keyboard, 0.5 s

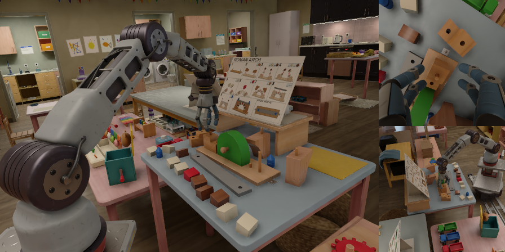R 54 351 1056, -1 100 0, 51 0 86, 67, tips 18 -41 146, 18 41 146, -18 42 146, -18 -41 147. Base. Camera 472, -3 31 95, 100 9 0

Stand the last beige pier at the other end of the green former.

> a22 r8 w40 q21
